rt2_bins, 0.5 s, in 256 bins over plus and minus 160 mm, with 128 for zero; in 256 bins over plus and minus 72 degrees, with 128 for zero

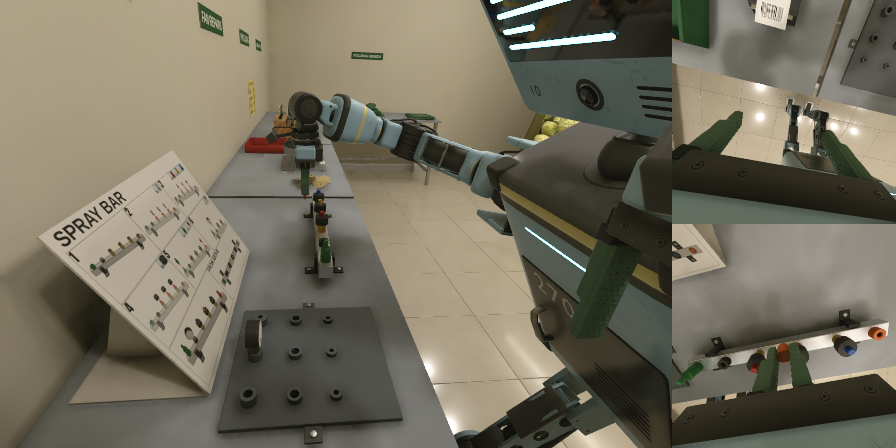R 508 -506 1007, 0 0 -100, 1 -100 0, 16. L 316 245 1147, 0 0 -100, 0 -100 0, 110. Base. Camera 521 351 1303, -11 -90 -42, -99 10 4

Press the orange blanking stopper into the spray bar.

0 106 33 132 128 128 128 254 128 128 128 128 128 128 0 128 128 128
